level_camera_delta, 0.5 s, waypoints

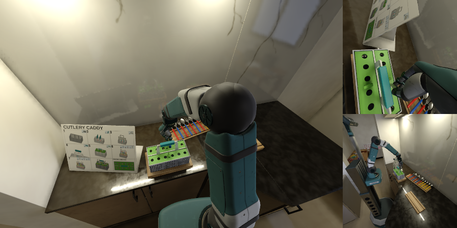R -8 635 451, 38 90 -22, -65 42 63, 2, tips 17 38 124, 24 56 127, 6 53 124. Base. Camera 820, 0 69 72, 100 0 0

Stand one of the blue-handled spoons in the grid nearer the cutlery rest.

R504502495498501499498t499510497i498489497m500497499 B500500500
